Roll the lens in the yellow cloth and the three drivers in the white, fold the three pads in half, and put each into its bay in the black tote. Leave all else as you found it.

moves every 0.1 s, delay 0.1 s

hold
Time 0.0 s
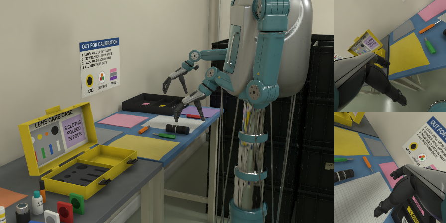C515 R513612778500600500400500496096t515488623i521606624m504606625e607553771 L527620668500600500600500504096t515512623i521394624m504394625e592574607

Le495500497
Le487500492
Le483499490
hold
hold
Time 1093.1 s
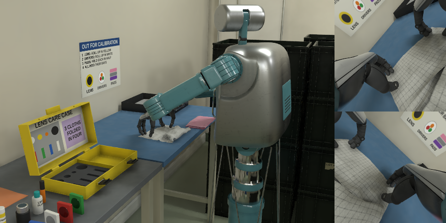C515 R501656763495600498410496543030t515524624i521568625m504569625e590607790 L476656725499600505575504434023t515471623i521435624m504431624e492598633

R502502500501500501500t502521494i500487496m500494498 L501501499t502484495i499510497m500507498
Rt502520494i500488496m500493498 L501500499t500494498i500505499m500506499
R501500499t501511497i500493498m500494499 L501499499t499500501i500502500m500503500
R502500499t500503500i500497500 L501499499t499501502i500502501m500502501
R502500499m500497500 L502500499501500501500t500502502i500501501
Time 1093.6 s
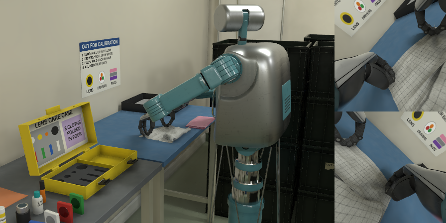C515 R502657762494600499410495542000t517545619i521555622m504561623e591607790 L477657724499600506575505434000t517456619i520444622m504440623e492598632

R502500499500500501500t500501500i500497500 Lt499514505i501493503m500497502e499498498
Rt500500501i500498500m500499501 L501500498t499511504i501494502m500498502
R502500500501500501500t500499501i500498500 L501500498t499509503
R502500499t499490504i500505502m500502502 L502502498500500500500t499504502i500501501m500501501
Rt499493503m500503501 L502502498500500501500t499500501i500501500m500501500
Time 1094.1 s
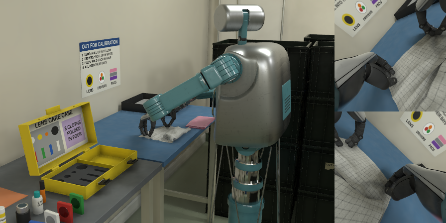C515 R503657762492600500410493542000t516542621i521555623m504559624e592607790 L478656724497600507575507434011t516464623i521438625m504438625e492598631

R501501499500500501500t499492503i500505502m500501501 L502502498t500496499i500504499m500502499
Lt500495499i500505499m500503499
Rt500493502 L500502499501500500500t500498499i500502499m500502499
R501502500 Lt499500500
Rt500492502 Lt499501500i500499500
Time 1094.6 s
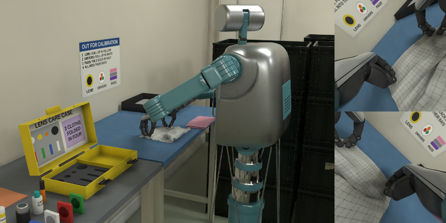C515 R503656762491600500410492542008t515538623i521560625m504560625e592608790 L478656723497600508575508434003t516460623i521443624m504441624e492598630

Rt500492502 Lt499502501i500498501m500499501
R501502500t499491502 Lt499502501
Rt499490502i500501500m500501500 L500501500
R501499500t499490502 L500498500t499503501
R501496500t499488502i500502500m500502500 L500495500t499506501i500498500m500498500
R501492500 L500491500t499507501i500497500m500497500
R500489500t500497500i500503500m500503500 L500489501m500498500
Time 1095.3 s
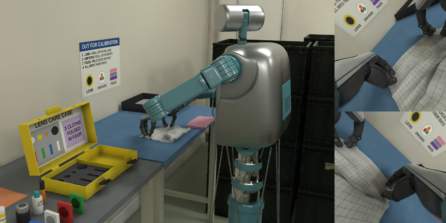C515 R504656762491600500410492542019t514528625i521561625m504561625e592607791 L478655723497600508575508434008t515463624i521440625m504440625e492598630

R500490500t501503499 L500490501t500505500i500496500m500497500
R500493501i500502500m500503500 L500493500
R500496500t501501499i500503500m500503500 Lt500505500i500496500m500496500
L500499500t500503500
Rt500496499i500505500m500505500 L500499499499500500500t500506500i500495500m500494500
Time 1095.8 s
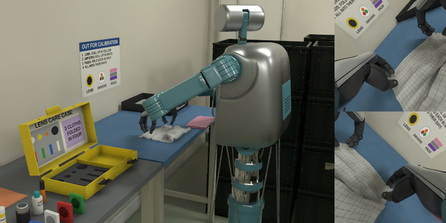C515 R504651762491600500410492543023t515527625i521565625m504565625e592606792 L478651723497600508575508434020t515471624i521435625m504435625e491596630

R501500499500500499500t500498500i500503500m500503500 L501499499t501503500i500498500m500497500
R502499499500501499500t500493500i500507500m500507500 Lt501507500i500493500m500493500
R503499499t500497500i500503500m500503500 L501500499500499499500t500503500i500497500m500498500
R503500499499501499500t500492500i500507500m500507500 L502500498499499499500t500508500i500493500m500493500
R503500499t500498500i500502500m500502500 L502500498499499499500t500503500i500498500m500498500
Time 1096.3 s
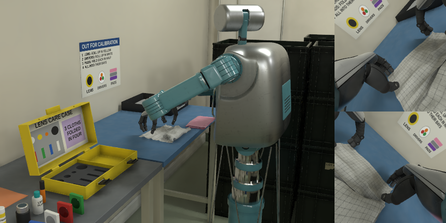C515 R504651761492600500410493543036t515522624i521572625m504572625e592606792 L479651723497600507575507435035t515478624i521428625m504428625e491596630

R502500498500501499500t500493500i500507500m500507500 L502500498t500507500i500493500m500493500
R503500498500501499500t500498500i500502500m500502500 L502499498499499499500t500502500i500498500m500498500
R503500498499501499500t500493500i500507500m500507500 L502500498t500507500i500493500m500493500
R503500499499501499500t500498500i500502500m500502500 L502500499t500502500i500498500m500498500
R503500499500501499500t500493500i500507500m500506500 L501500498499499499500t500507500i500493500m500493500
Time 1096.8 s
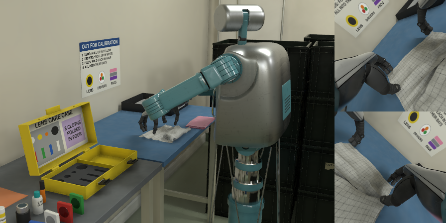C515 R506651760494600499411495545048t515515624i521578625m504579625e592607791 L480651721498600506577505436047t515484624i521422625m504422625e491596630

R503500499500501499500t500498500i500502500m500501500 L501500498t500502500i500498500m500499500
R503500499499501499500t500493500i500506500m500506500 L501499499500500499500t500507500i500493500m500494500
R502500499499501499500t500498500i500501500m500502500 L502500498500500499500t500502500i500499500m500499500
R502500499500501499500t500493500i500506500m500507500 Lt500507500i500494500m500493500
Rt500498500i500502500m500502500 L501500499499499499500t500502500i500499500m500498500
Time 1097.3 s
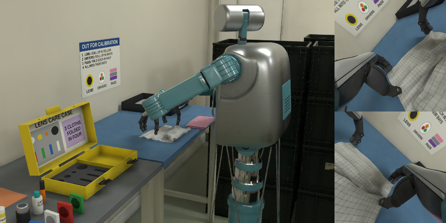C515 R508651760496600498412497547062t515508624i521585625m504585625e592607791 L481651720500600505577503436062t515491624i521415625m504415625e491596629

R501500499t500493500i500507500m500507500 Lt500507500i500494500m500493500
Rt501491500i500509500m500509500 L501500500t500509500i500491500m500491500
R501502500 L501502500
R500504500t500495500 L500504500
R500506500 L500506500
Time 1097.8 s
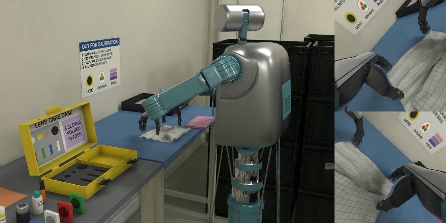C515 R508651759496600498412497547083t515498624i521596626m504596625e592607791 L481651720501600504578502437082t515502624i521405625m504405626e491596630

R500506500 L500507500
R500506500e499499501 L500506500
R500505500 L500505500
R500505500 L500505500
R500505500 L500505500
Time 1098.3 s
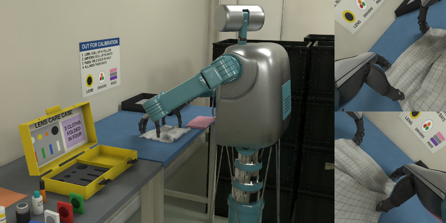C515 R508654759496600498412497547086t515497624i521597625m504597625e592607791 L481654720501600504578502437085t515503624i521404625m504403625e492598630

R500505500 L500505500
R500504500 L500504500e499498500
R500503500 L500503500
R500502500 L500502500
hold
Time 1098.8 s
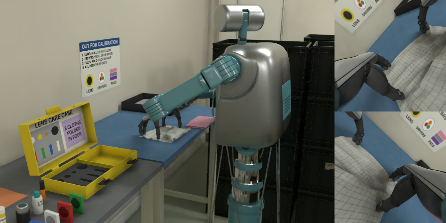C515 R508656759496600498412498547086t515496624i521597625m504597625e593608790 L481656720501600504578502437085t515503624i521404625m504403625e492598630

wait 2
Rt501501500 Lt501500500
Rt500502500i500499500m500499500 Lt501498500i500501500m500501500
R501502500500500500500t500506501i500496500m500497500 L501501499m500502500
R502501499t501512501i500492501m500495500 Lt500497500i500502500m500501500
Rt501518501i500490501m500494500 L501501499t500492501i500506501m500503500
R501502500t501520500i500489500m500493500 L501501499t500486501i499509501m500506500
R501502500t501515500m500494500 L501501498t501484501i499510501m500507500
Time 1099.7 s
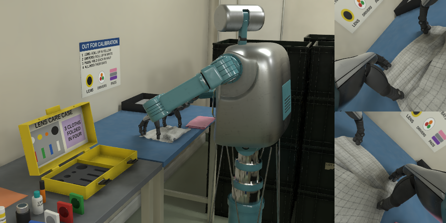C515 R509656759497600498412498547073t515503625i521589626m504592625e593608790 L482656720501600504578502437081t515501624i521406625m504404625e492598630

R502503500i500495499m500494500 L501502499t501481500i500510500m500507500
Rt500507499i500496499m500493500 L500502499m500505500
R501503501t500504499i500498500m500496500 Lt501487499i500505499m500505500
R501503500t500498499i500503500m500501500 L499502499i500503499m500505500
R501502500t499493500i500507500m500504500 L500502499501500501500t500494499
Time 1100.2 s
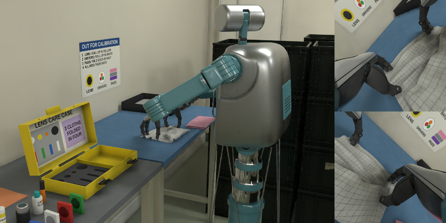C515 R510656758497600498412498547052t516515625i521580625m504583625e593608790 L483656719501600504578501437056t515488625i521420626m504413625e492598629

R502502500t499491500i500507500m500505500 L500502499t500501500i500497500m500500499
R502502499t499493500i500503500m500502500 L500502499t500506500i500493500m500498500
R502502499t500494500 L500502499t500507500i500493500
R502502499t500497500i500498500m500498500 L501502499i500497500m500500501
R503502499 L502502498t499506500
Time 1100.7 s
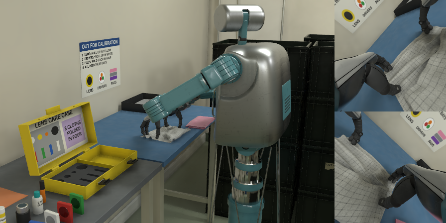C515 R510656758497600498412498547063t515509624i521586625m504587625e594608791 L483656719501600504578502437057t516487624i521416625m504415625e492598628

R503502499t500501500i500499500m500500501 L503502498i500502500m500502500
R503502499t500506500i500497500m500499500 L503502498
Rt500513500i500493500m500496500 L502502498t500499500i500501500
R502502499t501519498i500488499m500493499 L502502498t500495500i500503500m500502500
R501502499501500501500i500490499m500493499 L502502498500500501500t501491500i500505500m500503500
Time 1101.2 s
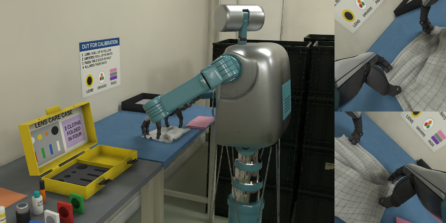C515 R511656758497600498412498547057t515512624i521582625m504585625e595608791 L484656718501600505578502437057t515488624i521416625m504416625e493598628

Ri500493499m500494499
Rt500503500m500495500 Lt500495500m500502500
Rt499499500i500499500 Lm500502500
Rt499498501 Lt500497500
Rt499498501i500500501m500498500 Lt500498500
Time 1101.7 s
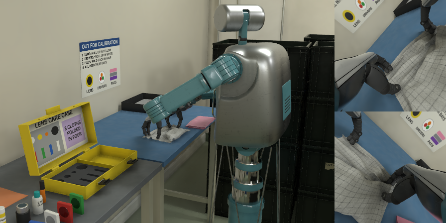C515 R511656758496600499412497547032t516526623i521572624m504575625e595609790 L484656718500600504578503437049t515484625i521421625m504420625e493599627

Rt499497501
Ri500501501 L498502501500500500500
Ri500500501 L497501501498500498500t500500499i500499500
Ri500500499 L497500502498500497500t500499500i500501500m500502500
Ri500499500 L497500503498500498500
R501502500m500499501 L497500503499500499500
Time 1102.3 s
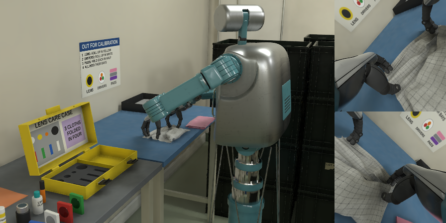C515 R511656758496600499412497547032t516525624i521572625m504574625e595609790 L483656718503600502578499437047t515484624i521421625m504422625e492598629

L497500502499500499500t500494500i500503500m500501500
L497500502t500498500i500502500m500502500
L497500503t500496500i500505500m500504500
L497500503500500499500t500496500i500505500m500504500
L497500503i500505500m500504500
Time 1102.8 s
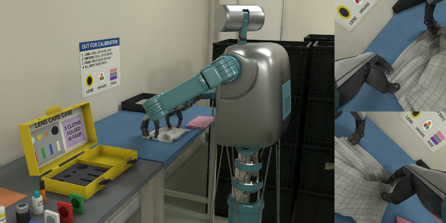C515 R511656758496600499412497547032t516525624i521571626m504573626e595609790 L482656719505600501578497437039t515480625i521426625m504427625e492597630

L497500502499500499500t500496500i500505500m500504500
L497500502t500496500i500505500m500504500
L497500503499500499500t500496500i500505500m500504500
L497500503499500498500t500495500i500505500m500504500
L497500502t500495500i500505500m500504501
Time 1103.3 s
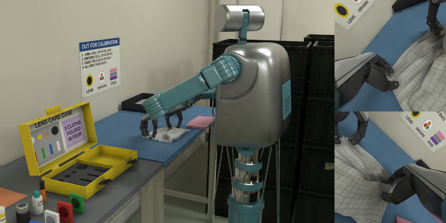C515 R511656758496600499412497547032t516525624i521571626m504573626e595609790 L481656721507600499577494437026t515474625i521433625m504433625e492597632

L497500502500500500500t500495500i500505500m500504501
L497501502501500502500t500495500i500505500m500504500
L498501502502500503500t500495500i500505500m500505500
L499501501503500504500t499495500i500505500m500505500
L499501501504500504500t499495500i500505500m500505500
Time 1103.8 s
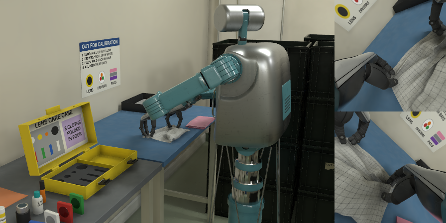C515 R511656758496600499412497547032t516525624i521571626m504573626e595609790 L479656722504600501578497437011t516467625i521441626m504440625e492597633

L499501501503500504500t500495500i500506500m500505500
Lt500494500i500506500m500505500
Lt500493500i500506500m500505500
Lt500492499i500506499m500505500
Lt500496499i500506499m500506500
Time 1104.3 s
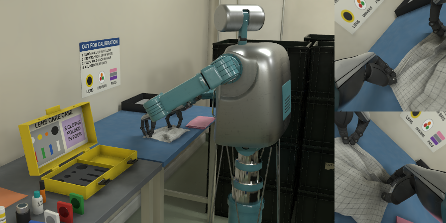C515 R511656758496600499412497547032t516525624i521571626m504573626e595609790 L479656722500600504577503437000t515463626i521448626m504447626e492598632

Lm500506499
Lt501484494i499510496m500503497
Lt503473489i498515493m500505495
Lt504465484i497520490m501508494
hold
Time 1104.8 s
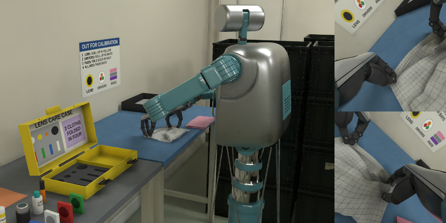C515 R511656758496600499412497547032t516525624i521571626m504573626e595609790 L479656722500600504577503437000t514461625i522451625m504450625e492598632

Li497519491
hold
Lt505469485m499510495
hold
hold
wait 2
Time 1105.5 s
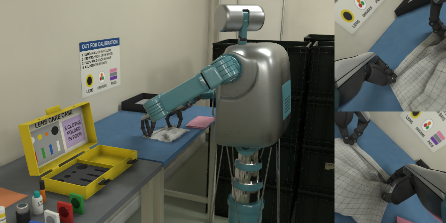C515 R511656758496600499412497547032t516525624i521571626m504573626e595609790 L479656722500600504578503437000t512460625i521452625m505449625e492598632

L500498499
L501495499
L502493499
L502491500
L502490500e496493499
L502491499
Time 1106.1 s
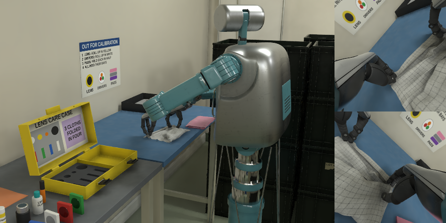C515 R511656758496600499412497547032t516525624i521571626m504573626e595609790 L479653722500600504578503437000t512460625i521452625m505449625e492597631

L502493499
L502494500
hold
hold
hold
